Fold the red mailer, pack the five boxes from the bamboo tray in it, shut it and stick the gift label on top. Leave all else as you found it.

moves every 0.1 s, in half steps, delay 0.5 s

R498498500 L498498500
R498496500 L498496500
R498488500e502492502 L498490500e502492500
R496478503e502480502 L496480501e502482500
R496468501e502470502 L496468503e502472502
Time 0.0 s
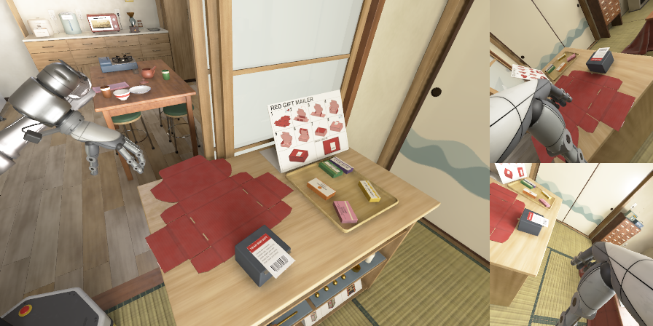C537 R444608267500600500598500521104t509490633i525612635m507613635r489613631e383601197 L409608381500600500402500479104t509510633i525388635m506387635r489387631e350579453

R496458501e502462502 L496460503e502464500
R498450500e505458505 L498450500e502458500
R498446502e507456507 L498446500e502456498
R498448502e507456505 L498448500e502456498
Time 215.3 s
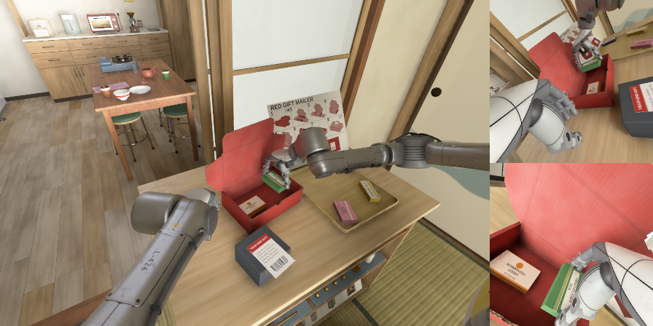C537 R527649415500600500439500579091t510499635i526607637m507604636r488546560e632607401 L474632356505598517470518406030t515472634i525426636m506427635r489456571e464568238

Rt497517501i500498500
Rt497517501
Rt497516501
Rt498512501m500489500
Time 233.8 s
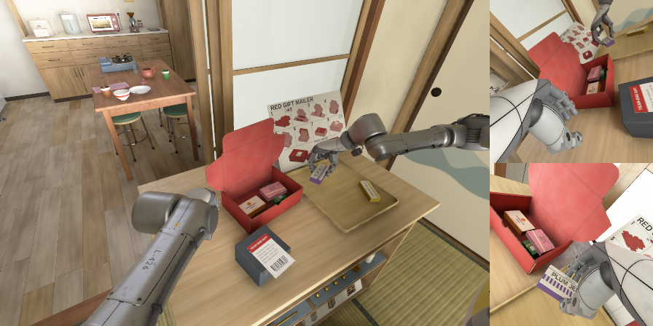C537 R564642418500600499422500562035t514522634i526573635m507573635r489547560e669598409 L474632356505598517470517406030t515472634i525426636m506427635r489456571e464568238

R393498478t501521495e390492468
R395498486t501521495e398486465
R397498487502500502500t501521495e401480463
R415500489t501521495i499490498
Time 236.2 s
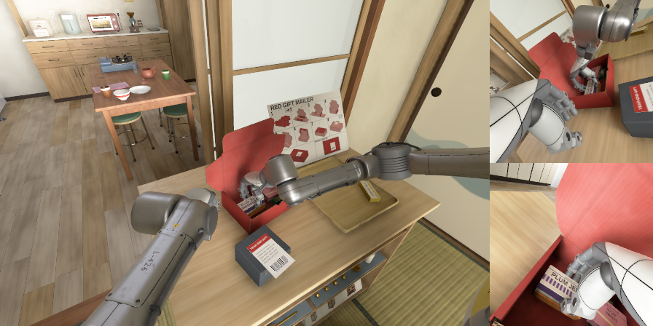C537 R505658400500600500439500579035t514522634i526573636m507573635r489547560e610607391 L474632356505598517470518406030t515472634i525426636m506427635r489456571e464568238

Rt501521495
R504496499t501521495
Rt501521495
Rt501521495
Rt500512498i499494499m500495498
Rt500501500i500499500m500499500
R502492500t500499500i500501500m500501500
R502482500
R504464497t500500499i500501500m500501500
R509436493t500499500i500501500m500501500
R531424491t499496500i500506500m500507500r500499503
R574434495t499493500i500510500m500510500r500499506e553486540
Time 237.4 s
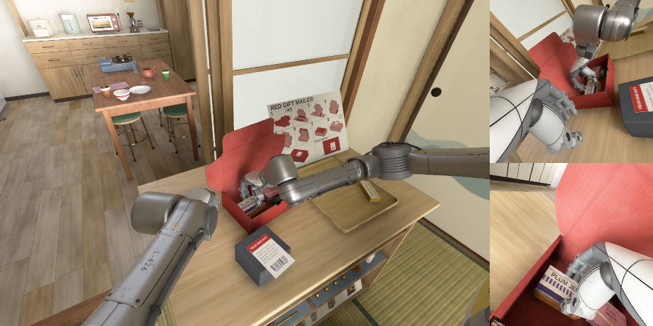C537 R505658400500600500439500579038t514520634i526574636m507574636r489547560e610607391 L474632356505598517470518406030t515472634i525426636m506427635r489456571e464568238

R614458503t499491500i500512500m500512500r500499506e590500547
R637480509i499510500m500509500r500499506e614512543
R645494522498496498500t499497500r500498505e629512539
R644500541498492498500r500498504e643500537
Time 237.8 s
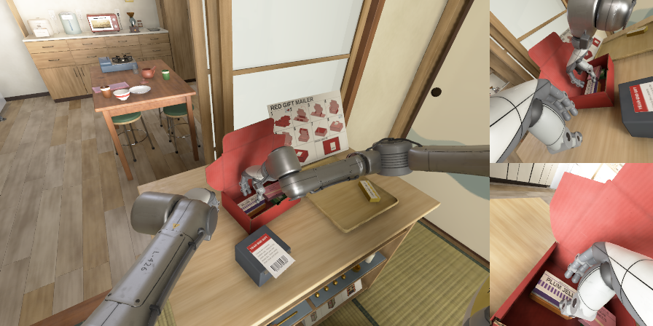C537 R507647399500600500439499579041t513519634i526576636m507577636r489546561e612603394 L474632356505598517470518406030t515472634i525426636m506427635r489456571e464568238

R641500561499486496500t500501500e653484533
R637502576499480496500r500500501e658470524
R634502583498476498500e660458516
R636500580498474498500e660446504
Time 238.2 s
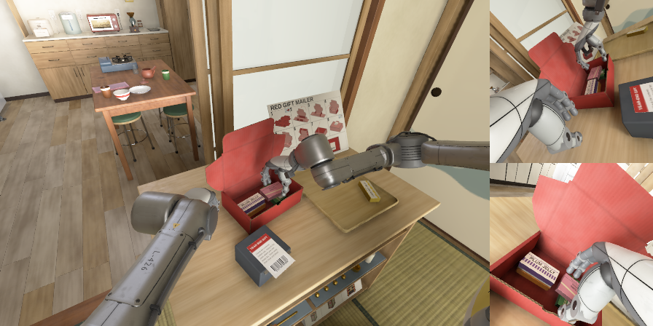C537 R529641400499600501439499579061t512511634i526588636m507588636r489545568e627604401 L474632356505598517470518406030t515472634i525426636m506427635r489456571e464568238

R642500567498468500500e663434491
R651502546500458500500e664418477
R655506519500446500500
R658506498498438500500
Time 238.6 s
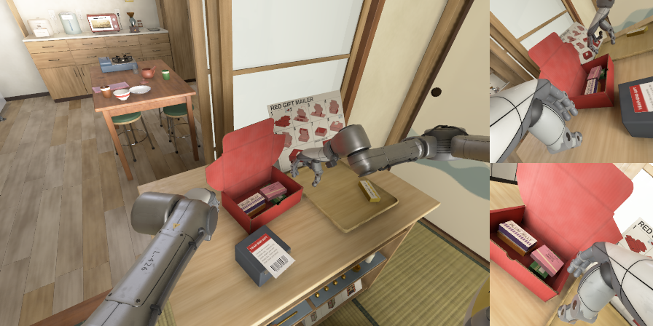C537 R556641413500600501430499572062t512512634i525590636m507589635r489543571e658602408 L474632356506598517470518406030t515472634i525426636m506427635r489456571e464568238

R651508485498436500500
R641510480498440500500
R625516481498446498500
R587542487498462498500
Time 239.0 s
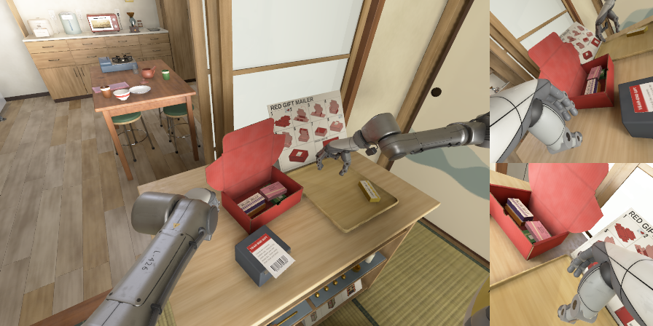C537 R585642425500600501414500551062t512512634i525590636m507590635r489543571e692589407 L474632356505598517470518406030t515472634i525426636m506427635r489456571e464568238

R545566493498478500500
R517556495
R506524497
R504502497500500498500
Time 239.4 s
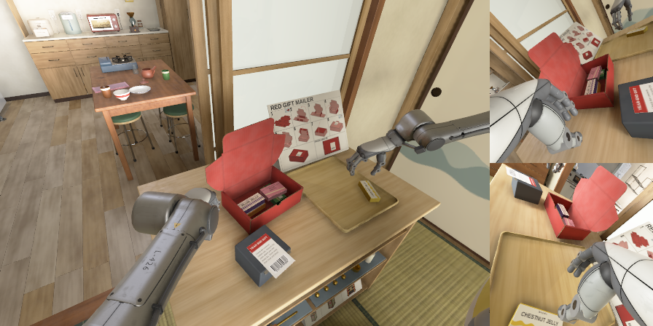C537 R615644423500600501400499510062t512512634i525590636m507590635r489543571e717565397 L474632356505598517470518406030t515472634i525426636m506427635r489456571e464568238

hold
hold
hold
hold
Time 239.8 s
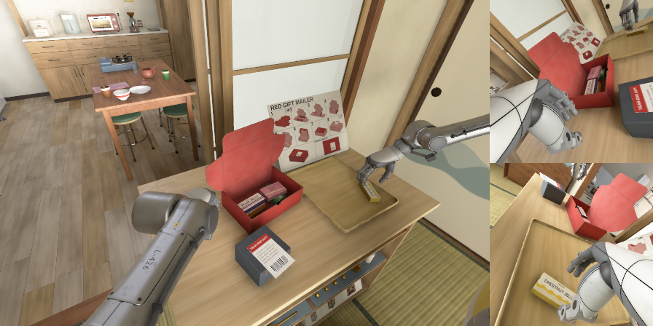C537 R624654422499600500400499495062t512512634i525590636m507590635r489543571e720562394 L474632356505598517470517406030t515472634i525426636m506427635r489456571e464568239

R498498498
hold
hold
R500500498
hold
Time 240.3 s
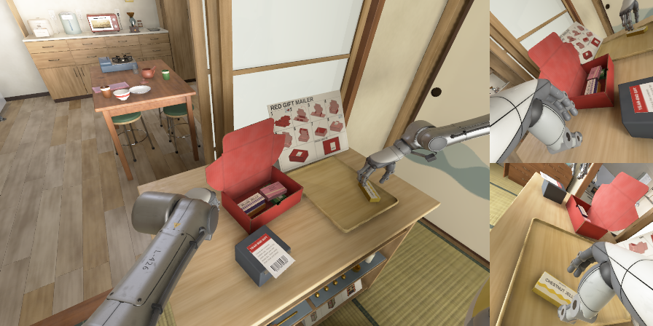C537 R624654421500600500400500495062t512512634i525590636m507590635r489543571e720562394 L474632356505598517470518406030t515472634i525426636m506427635r489456571e464568239

hold
R502526498t501504500i500498500m500496500
R501550496t501505500i500496500m500495500
R501552496t501505500m500495500
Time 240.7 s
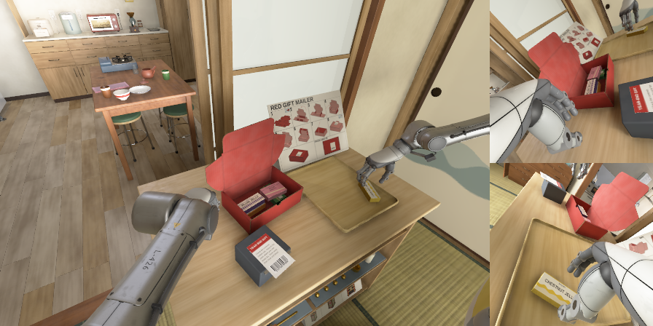C537 R624654421500600500400500495062t512512634i525590636m507590635r489543571e720562395 L474632356505598517470518406030t515472634i525426636m506427635r489456571e464568239

R502534500t501504500i500495500m500495500
R502516498t501504500i500495500m500495500
R502504498i500495500m500495500
Rt501504501i500494500m500495500
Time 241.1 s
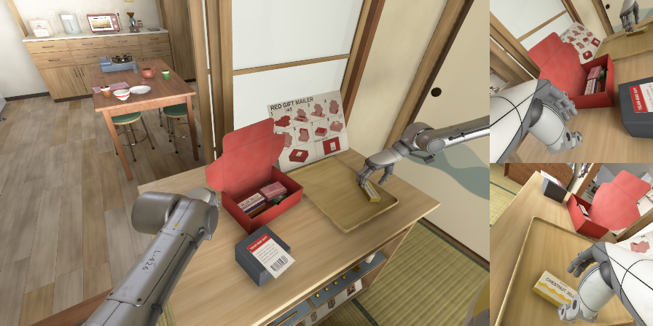C537 R624658421500600500400500495059t513514634i525589636m507588636r489543571e720563395 L474632356505598517470518406030t515472634i525426636m506427635r489456571e464568239

Ri500494500m500495500
Rt501504500i500494500m500495500
Rt501505500i500494500m500494500
Rt500501500i500493500m500500499
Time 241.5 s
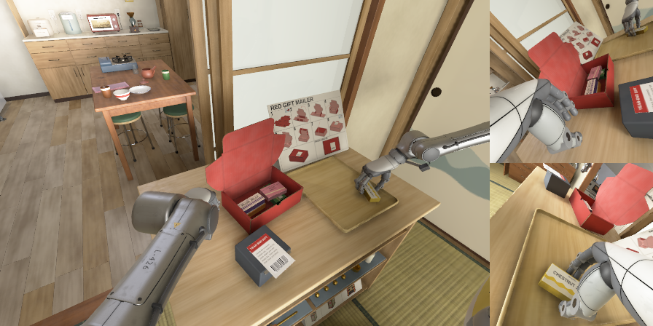C537 R624664421500600500400500495046t513519634i525582636m507581636r489543571e719569396 L474632356505598517470518406030t515472634i525426636m506427635r489456571e464568239

Rt501508499i500496499m499497499
Rt501517497i499494498m499494498r500500497
Rt502524494i499491497m499490497
Rt502522494r500500497
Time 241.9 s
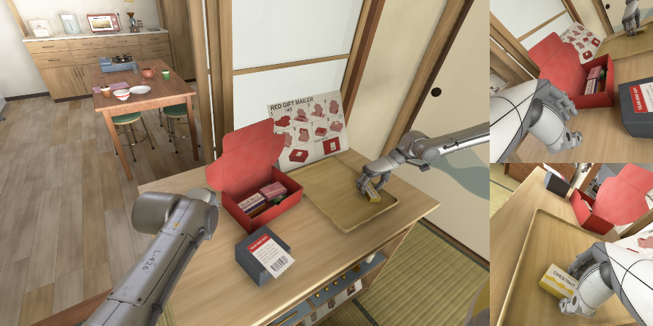C537 R624664421500600500400500495038t514522635i525576636m507576636r489543571e719569395 L474632356505598517470518406030t515472634i525426636m506427635r489456571e464568239

Rt502522494i499488497m500489496r500500497
R500496498t502522495r500500497
R500470498t502521495r500500497
R498436498t502522495r500501497
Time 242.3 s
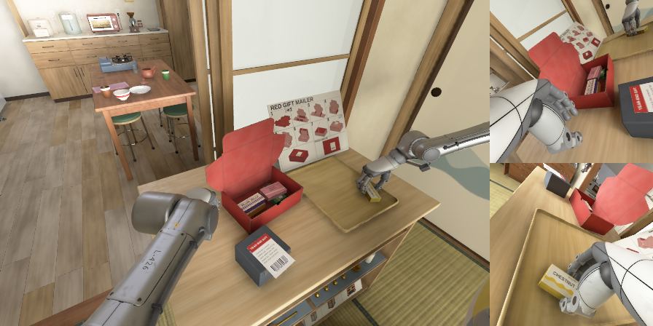C537 R624664421500600500400500495036t514523635i525575636m506575635r489544570e719569395 L474632356505598517470518406030t515472634i525426636m506427635r489456571e464568239

R482408503500508500500t502522495r500501497
R458398504500520500500t502522495r500501497
R419424510500536500500t502522494r500501497
R383460516500552500500t502522494
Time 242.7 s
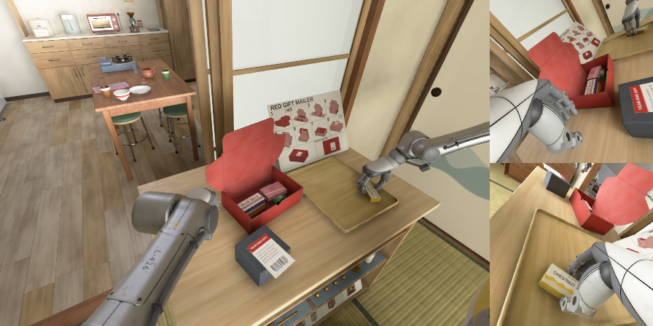C537 R624662421500600500400500495035t514524634i526575636m507575635r489544565e719568395 L474632356505598517470518406030t515472634i525426636m506427635r489456571e464568239

R361484517500562500500t502522494r500501499
R355490516500564502500t502522495r499501499
R353490502502560502500t502522495e363612545
R354490482502554502500t502522495e346596538
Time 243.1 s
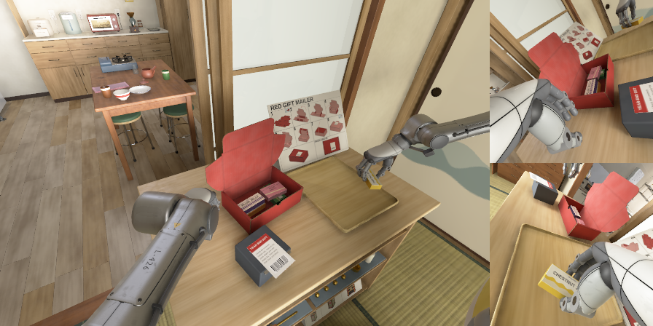C537 R618646422500600500400500505035t514524634i526575636m507575635r489545562e720562395 L474632356505598517470518406030t515472634i525426636m506427635r489456571e464568239

R358492457504544501500t502522495e338582527
R363496436504534499500t502522495e334572513
R367498421502528500500t502522495e334562499
R370500415502524500500t502522495e332548487
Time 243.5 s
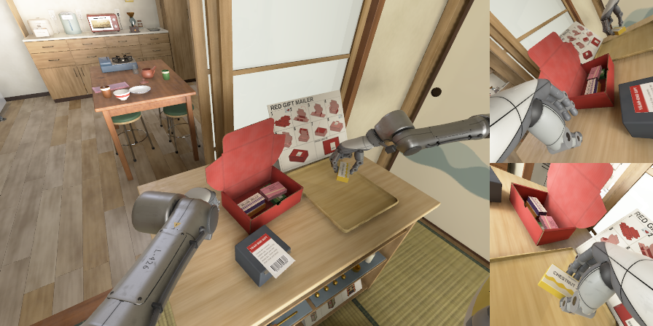C537 R587642426501600499413501550035t514524634i526575636m507575635r489546560e697585406 L474632356505598517470517406030t515472634i525426636m506427635r489456571e464568239

R374500430502520500500t501522495e343530480
R380500458502516500500t501522494e359514477
R402500509t501522494e396496484
R429504549500504500500t501522494e434482494
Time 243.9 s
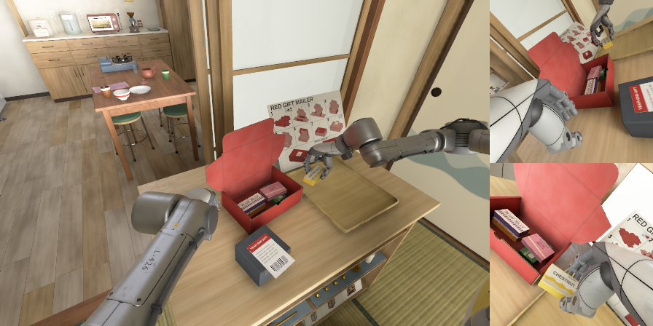C537 R558641415500600499430500572035t514524634i526575636m507575635r488546560e664600409 L474632356505598517470518406030t515472634i525426636m506427635r489456571e464568238

R463500550t501522495e469484499
R489500524t501522495
Rt501522495
Rt501522495
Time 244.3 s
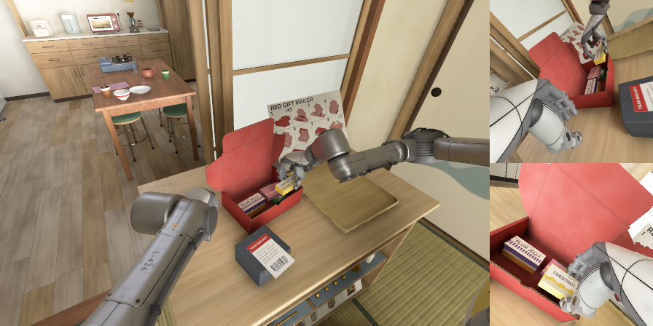C537 R536641406500600500439500579035t514524634i526575636m507575635r488546560e641603406 L474632356505598517470518406030t515472634i525426636m506427635r489456571e464568238

Rt501522495
R502498500t501522495
Rt501522494
Rt501522494
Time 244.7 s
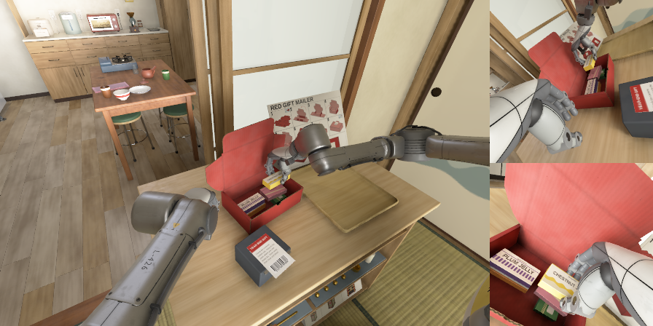C537 R529642413501600500440501580035t514524634i526575636m507575635r488546560e632601405 L474632356505598517470518406030t515472634i525426636m506427635r489456571e464568238

R504498499t501522495
Rt501522495
Rt501522495
Rt501522495
R499512504t501522495
R492544515t501522494
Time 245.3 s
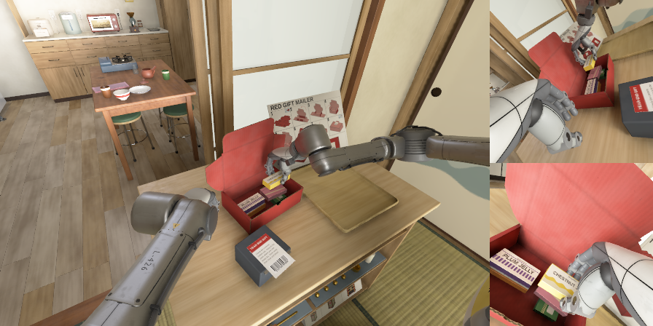C537 R529642413500600500440500580035t514524634i526575636m507575635r488546560e633601405 L474632356505598517470518406030t515472634i525426636m506427635r489456571e464568238

R489564518t501522494
R494558511t501522494
R500536502t501522495
Rt501522495
Rt501522495
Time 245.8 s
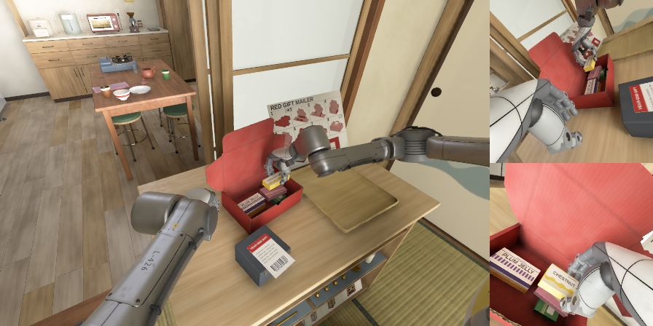C537 R528644414500600500440500580035t514524634i526575636m507575635r488546560e633601405 L474632356505598517470518406030t515472634i525426636m506427635r489456571e464568238

Rt501522495
Rt501522495
Rt501512498i499494499m500494499 L497492509501492492500
Rt500501500i500499500m500499500 L484478527504474471500
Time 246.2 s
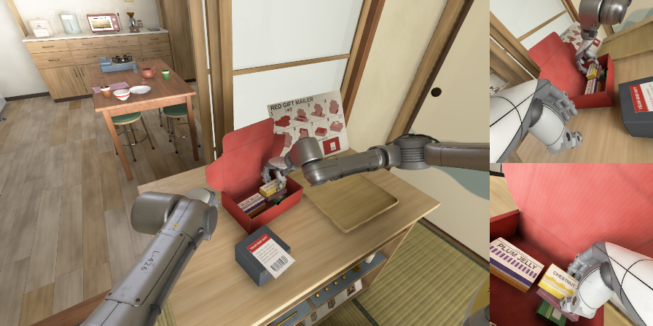C537 R526655416501600500440501580035t514524634i526575636m507575635r488546560e632606402 L474632356505598517470518406030t515472634i525426636m506427635r489456571e464568238

R502494500t500499500i500501500m500501500 L474466540505460455500
R502490500 L469464545506454448500
R504476499t500500499i500501500m500501500 L469464545507454450500
R505454495i500501500m500501500e498474514 L470464545507454450500
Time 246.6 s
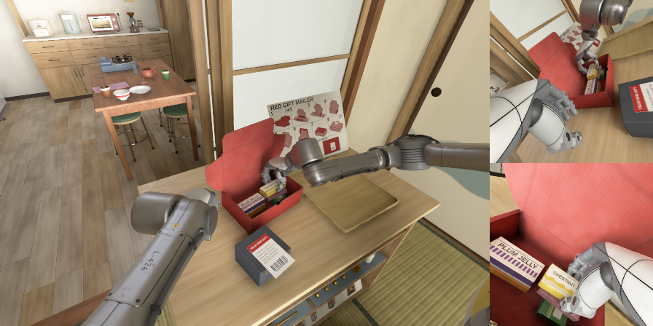C537 R527655416500600500440500580035t514524634i526575636m507575635r488546560e632606402 L474632356506598517471518406030t515472634i525426636m506427635r489456571e464568238

R505424491503500504500t499496500i500505500m500505500 L472464545509454450500
R504394485509500507500t499495500i500507500m500507500r500498505 L472466545509454450500
R499374482514500510500t499496500r501499506 L472468543509454450500
R491364481520500513500t500499500r500500507e485450519 L472466543508452448500
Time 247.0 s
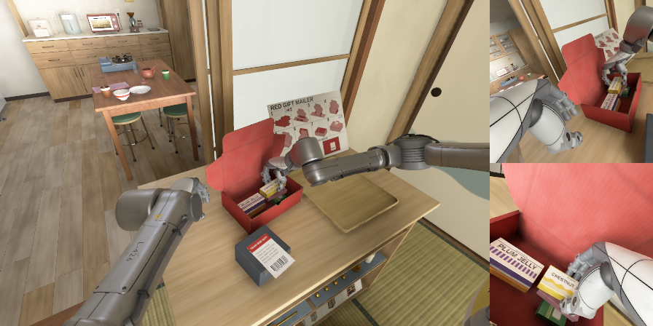C537 R527653416500600500440500580039t514521634i526576636m507577635r488546560e632606402 L468625366533590527509525404029t515472634i525426636m506427635r489456571e464571242

R485362484523500517500r501499506e480446517 L478470544507454450500
R483360484525500518500r500499505e476444514 L487476549507456452500
R484360486523500519500r500498504e471444510 L504490550506464463500
R482362489523500517500e469440509 L528512548505478479500
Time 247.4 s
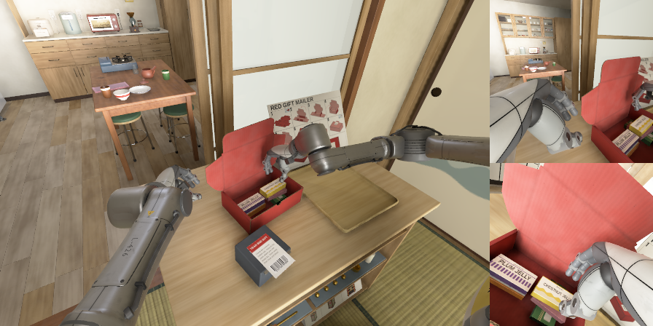C537 R527633414495600505440493579049t513518634i526582636m507583635r489545564e632599406 L462617376552573545548519414029t515472634i525426636m506427635r489456571e463574245

R470380501521500515500 L536522537
R447412526516500512500 L525516518
R434454547509500507500 L511504504
R432492555505500503500
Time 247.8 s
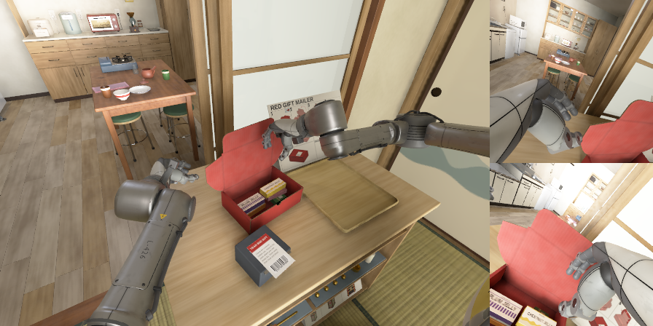C537 R523608412484597520442475577049t513518634i526583636m507584635r489544570e629590409 L459612385557554562572503431029t515472634i525426636m506427635r489456571e465582248

R448512544e472494488
R475512524 L504498499500500500500
R497502509
hold
